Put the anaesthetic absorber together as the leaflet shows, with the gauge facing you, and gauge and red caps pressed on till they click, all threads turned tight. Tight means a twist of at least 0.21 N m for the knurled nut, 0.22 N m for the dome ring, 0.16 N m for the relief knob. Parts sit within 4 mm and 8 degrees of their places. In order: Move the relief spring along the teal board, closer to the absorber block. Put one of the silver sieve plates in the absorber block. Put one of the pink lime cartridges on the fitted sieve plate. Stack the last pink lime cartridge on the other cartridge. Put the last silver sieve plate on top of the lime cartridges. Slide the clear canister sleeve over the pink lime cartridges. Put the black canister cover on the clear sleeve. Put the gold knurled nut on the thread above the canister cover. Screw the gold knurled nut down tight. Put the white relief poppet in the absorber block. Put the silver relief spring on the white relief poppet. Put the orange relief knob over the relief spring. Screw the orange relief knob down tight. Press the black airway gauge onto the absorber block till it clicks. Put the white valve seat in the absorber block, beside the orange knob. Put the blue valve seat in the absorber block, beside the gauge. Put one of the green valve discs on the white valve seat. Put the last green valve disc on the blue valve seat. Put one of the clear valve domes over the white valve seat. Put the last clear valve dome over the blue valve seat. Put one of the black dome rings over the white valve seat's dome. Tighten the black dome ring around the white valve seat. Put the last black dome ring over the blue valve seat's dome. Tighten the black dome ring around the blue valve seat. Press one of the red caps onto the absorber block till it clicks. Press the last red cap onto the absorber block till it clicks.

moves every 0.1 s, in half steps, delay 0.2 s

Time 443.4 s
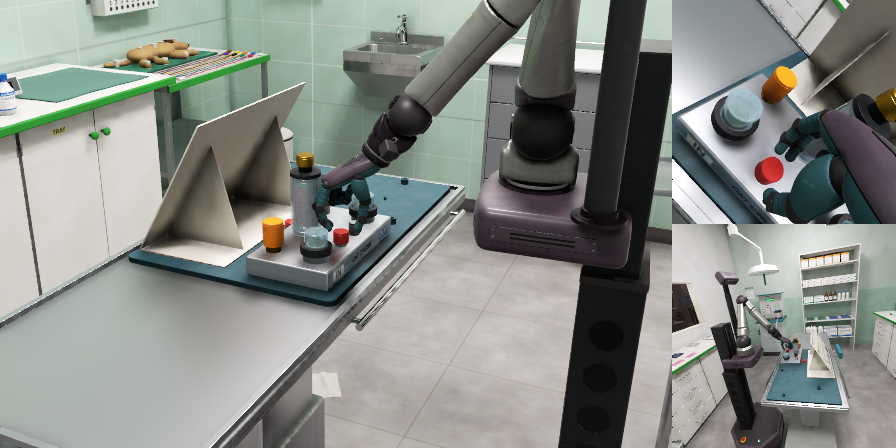C522 R507630588500600499400500507038t515520624i523573625m507573625r490540565l479539559e585511566

R543462601500456500500e523466619
R526460612500454500500e503480584
R509458614500456500500
R486454613502456499500e421514485
R464452605502456499500e381528469
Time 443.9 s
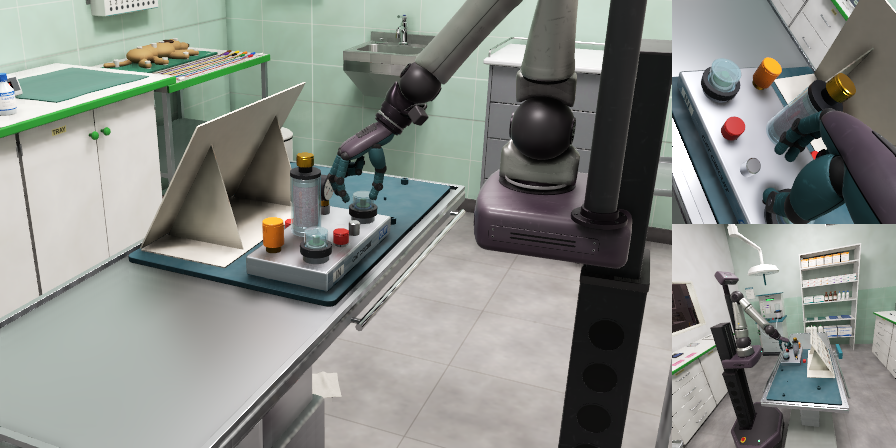C522 R512622607499600499402499478038t515520624i523573625m507573625r490540566l479539559e587505586

R442458594502456499500
R427466577501456497500
R415480561499454498500
R413494543500454500500
R412514527500454500500
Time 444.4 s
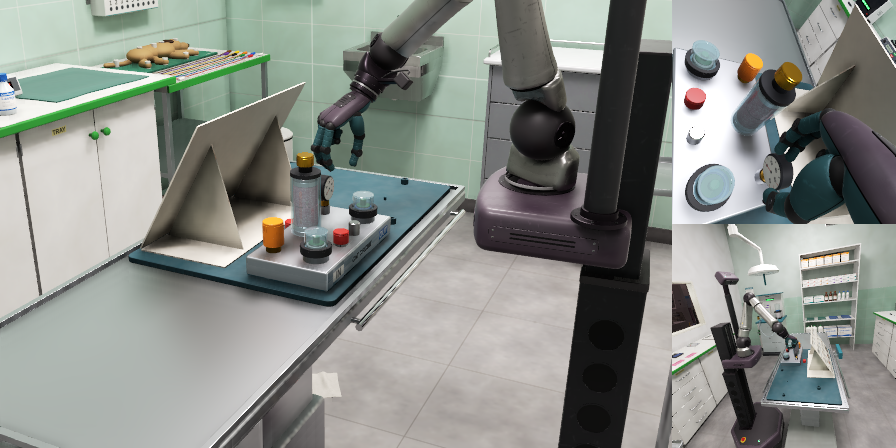C522 R500613626501600500415501448038t515520624i523573625m507573625r490540566l479539559e561512583

R416534510498456501500
R423558500498456501500
R438580493499458503500
R453592490499464503500
R473592492499472503500
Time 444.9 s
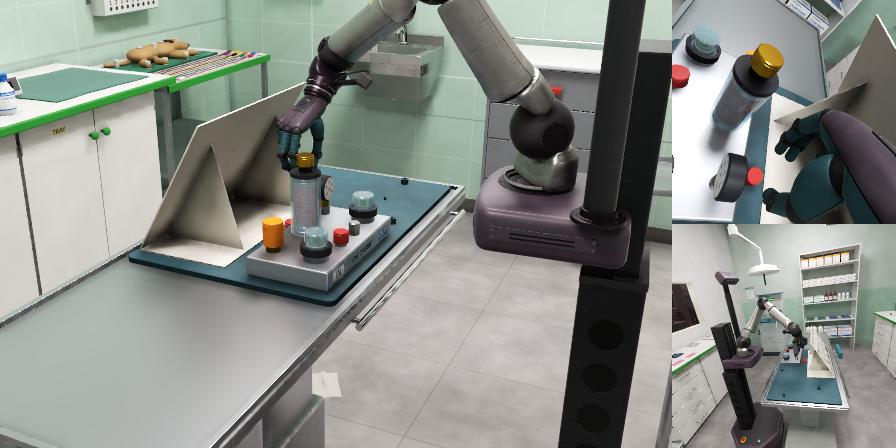C522 R481624628501600500439501421038t515520624i523573625m507573625r490540566l479539559e538525589

R487574494499482503500
R497544499
hold
R503504501500500500500
R503500501
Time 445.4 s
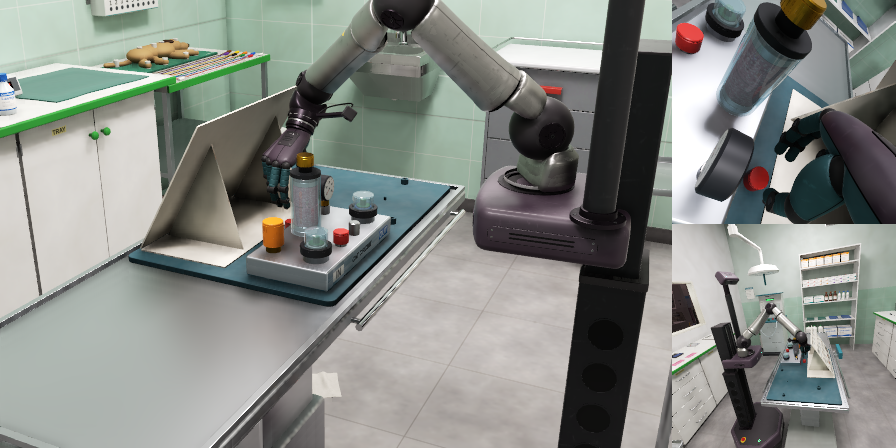C522 R478635627500600500447500415038t515520624i523573625m507573625r490540566l479539559e529534592

hold
R503500501
R503518501
R504538499
R506548501
R503546501
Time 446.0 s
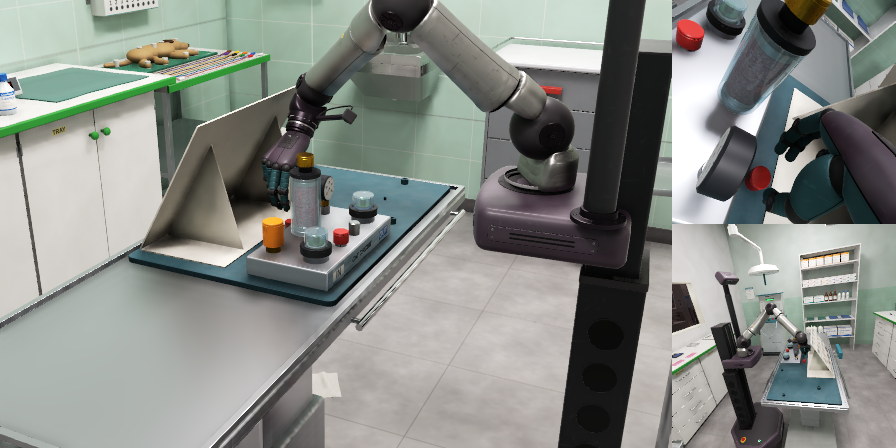C522 R478638627500600500447500415038t515520624i523573625m507573625r490540566l479539559e528535592

R503542501
R503536501
R503526501
hold
R504504502
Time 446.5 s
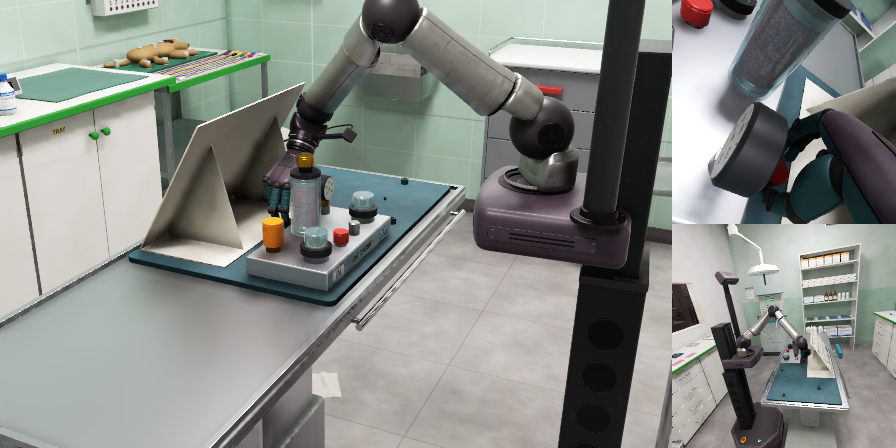C522 R478647627500600500447500415038t515520624i523573625m507573625r490540566l479539559e524540594

hold
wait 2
R503500501t500505500i500496500m500496500
hold
Ri500496500m500496500
Rt500504500i500496500m500496500
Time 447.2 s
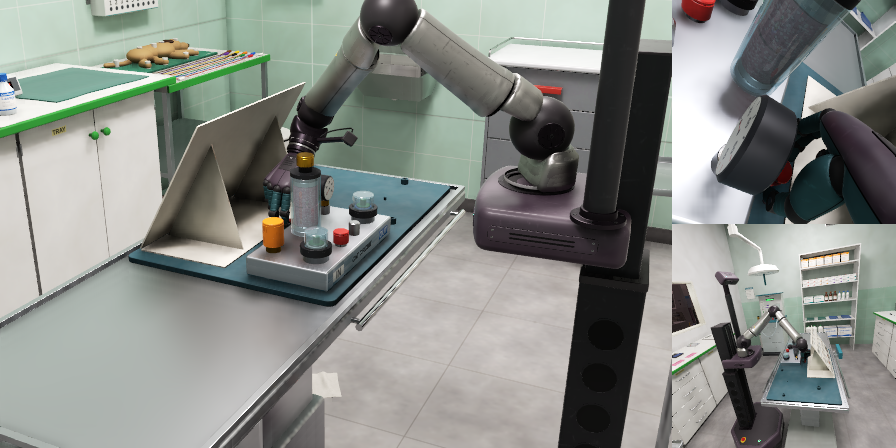C522 R478648627500600500447500415033t515523624i523571625m507571625r490540566l479539559e524540594

R501500502i500496500m500496500
Rt499504500i500496500m500496500
Rt499499500i500496500m500501500
Rt500505499i500499500m500498500
R503494501t501515496i499495499m499493498r500501498l500501498
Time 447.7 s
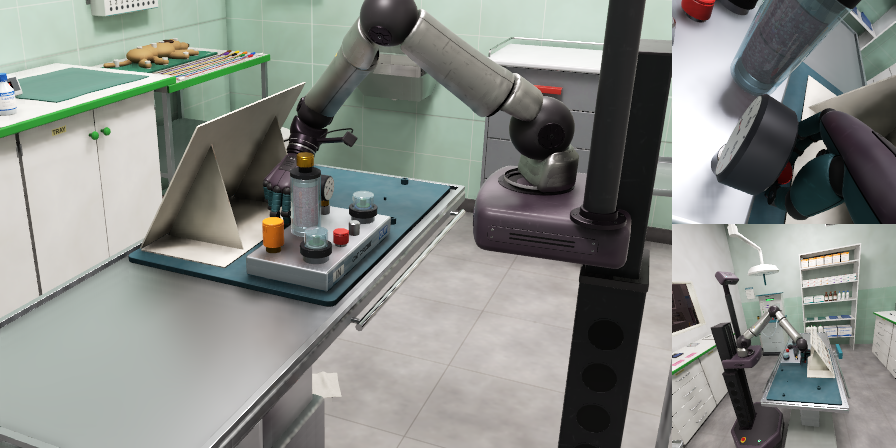C522 R478648627500600500447500415025t515526625i524565625m507566625r490540566l479539559e524541594

R503484501t502520494i499493497m499491496r500500497l501500497
R503472501500502500500t502515496i499493498m500493497r500500497l501500497e508490490
R503458501500504500500t502516495i499491497m500492497r500500497l501500497
R502444503500506500500t502517495r500500497
R502430506500508500500t502519494i499490497m500491496r500500497l500500498
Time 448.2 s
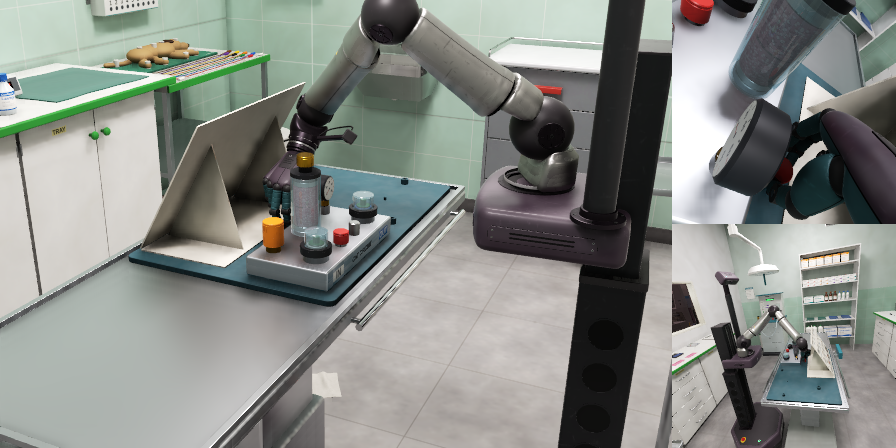C522 R478645627500600500446500416022t515529624i524565625m506565625r490540562l479539556e525539593

R505416511500512500500i498490497r500500497l500500498
R510406515500514500500m500490496l500500498
R518400519500520500500t502520494m499490497r500501498l500501498
R530400521500524500500i498489497
R545410513500530500500t502521493l500501499
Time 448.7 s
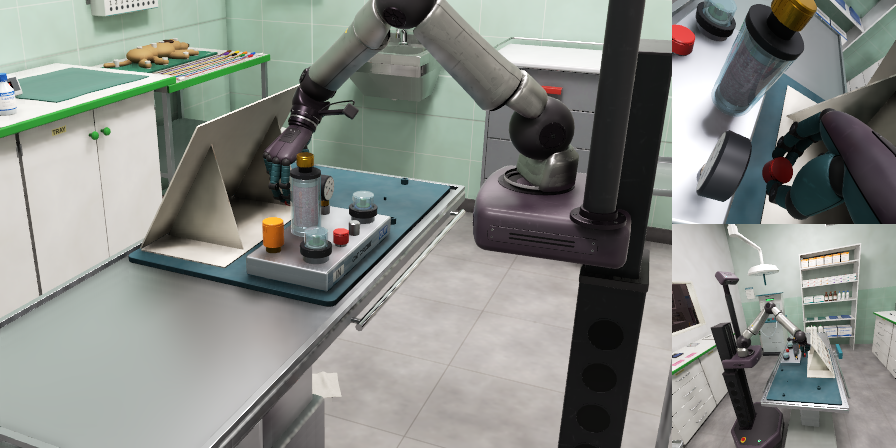C522 R479629629500600500440500420021t515529624i524565625m507565625r490540558l479539553e534529590

R562426502500532500500m500490496r499501499l500501499
R577448485500532500500t503524491i499487496m500488495
R587470469500532500500t503525491r500501499l500501499e602444466
R591490452499530498500r500502499
R585504439499528498500
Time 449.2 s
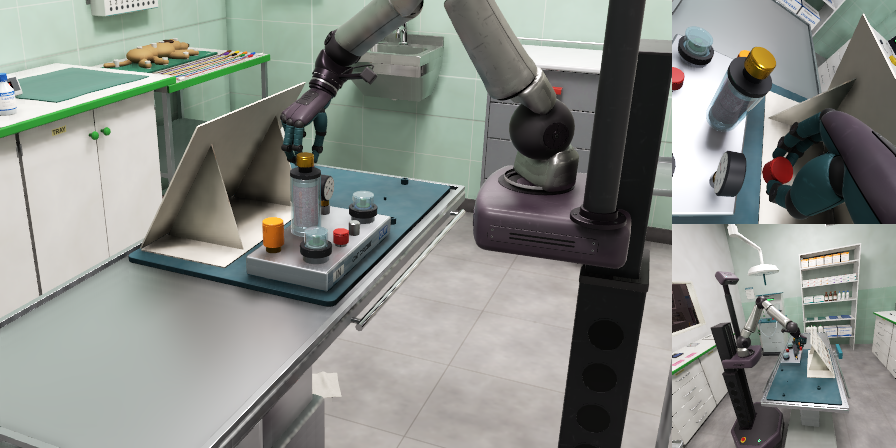C522 R490613629500600501424500435021t515529624i524565625m506565625r490541557l478541551e552516585

R576516430499524498500
R569524423500520500500
R557532416500518500500
R544538414500518500500
R527544415500518500500
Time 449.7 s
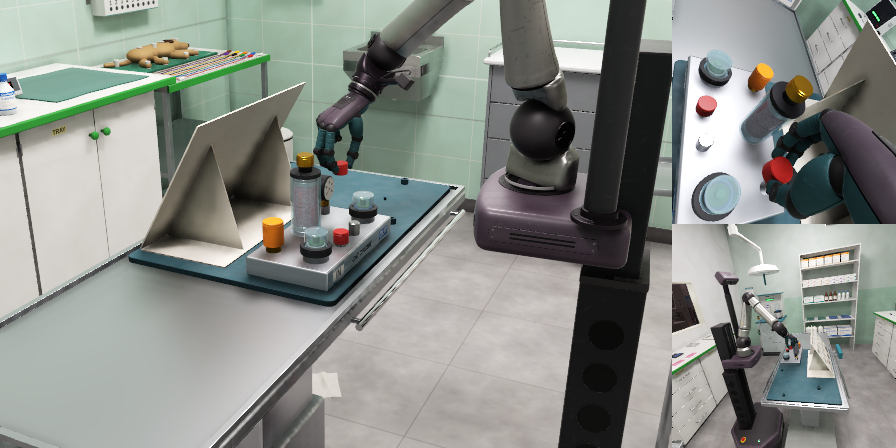C522 R506615615500600500413500450020t515530624i524565625m506565625r490543556l478542551e576507583

R515548421500518500500
R505552439500516500500
R500554464500516500500e453520447
R499546484500512500500
R499528496
